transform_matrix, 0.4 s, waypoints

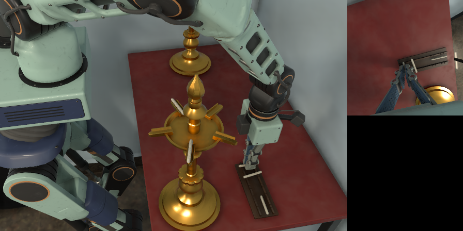R 475 -157 757, 0 0 -100, 0 -100 0, 5. Base. Camera 193 -650 1466, 12 69 -71, 99 -17 0
matrix: 1.000 0.003 0.000 0.475 0.003 -1.000 0.000 -0.157 0.000 0.000 -1.000 0.757; gripper: 0.005
base: 0.000 0.000 0.000

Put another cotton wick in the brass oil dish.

matrix: 0.944 -0.329 -0.021 0.446 -0.329 -0.944 0.008 -0.190 -0.023 -0.001 -1.000 0.910; gripper: 0.000
